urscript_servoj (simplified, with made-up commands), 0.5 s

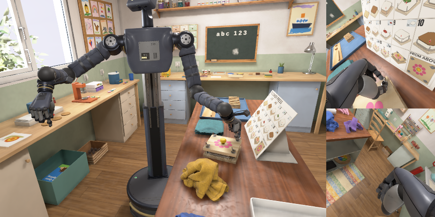R joints 27 57 -17 91 53 -67 11, 579 -446 293, 0 -1 -100, 100 0 0, 0, tips 21 44 80, 17 48 125, 6 43 74, -10 40 66, -22 39 60. L joints 14 9 12 76 -30 -106 125, 423 460 77, 12 14 -98, 78 -63 0, 6, tips 15 -32 125, 16 -62 126, 6 -43 74, -10 -40 66, -21 -39 59. Torso joints 884. Base. Camera 1413 5 629, -94 4 -34, 6 100 -5
right: servoj([0.4691, 0.9879, -0.2982, 1.5913, 0.9223, -1.1623, 0.1943])
right: rq_move(255)
right: set_thumb([0.021, 0.044, 0.080])
right: set_index([0.017, 0.048, 0.125])
right: set_middle([0.006, 0.043, 0.074])
right: set_ring([-0.010, 0.040, 0.066])
right: set_little([-0.022, 0.039, 0.060])
left: servoj([0.2520, 0.1585, 0.2052, 1.3190, -0.5299, -1.8446, 2.1895])
left: rq_move(238)
left: set_thumb([0.015, -0.032, 0.125])
left: set_index([0.016, -0.062, 0.126])
left: set_middle([0.006, -0.043, 0.074])
left: set_ring([-0.010, -0.040, 0.066])
left: set_little([-0.021, -0.039, 0.059])
set_torso([0.884])
set_base([0.000, 0.000, 0.0000])

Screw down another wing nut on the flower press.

right: servoj([0.4679, 0.9891, -0.2973, 1.5941, 0.9226, -1.1630, 0.1959])
right: set_middle([0.006, 0.044, 0.074])
right: set_ring([-0.010, 0.040, 0.067])
left: servoj([0.2515, 0.1583, 0.2039, 1.3111, -0.5267, -1.8340, 2.1902])
left: rq_move(239)
left: set_ring([-0.010, -0.040, 0.065])
left: set_little([-0.021, -0.039, 0.060])
set_base([0.000, 0.000, 0.0001])
